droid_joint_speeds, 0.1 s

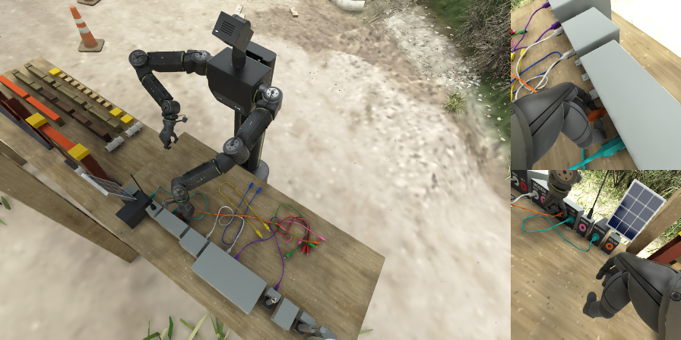R joints 85 60 -106 135 37 -60 91, 430 -139 124, -3 22 -98, 100 7 -1, 15, tips 14 20 91, 14 59 92, 5 36 62, -8 34 55, -18 33 50. L joints 80 8 -111 42 77 -67 142, 683 132 36, 31 -35 -89, 1 -93 37, 8, tips 14 -25 90, 15 -53 92, 5 -38 53, -8 -36 47, -19 -35 43. Torso joints 751. Base. Camera 885 576 1182, -48 -23 -85, -56 83 9

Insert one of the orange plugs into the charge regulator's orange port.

[-0.28, -0.89, 0.11, -0.15, -0.26, -0.65, 0.52, 0.81, 0.000, 0.000, 0.000, 0.000, 0.000, 0.000, 0.000, 0.000, 0.000, 0.000, 0.000, 0.000, 0.000, 0.000, 0.000, 0.19, 0.19, 0.00, 0.46, -0.03, -0.14, 0.21, 0.84, 0.000, 0.000, 0.000, 0.000, 0.000, 0.000, 0.000, 0.000, 0.021, 0.000, 0.006, 0.021, 0.002, 0.011, 0.025, 0.000, 0.000, 0.000, 0.00]
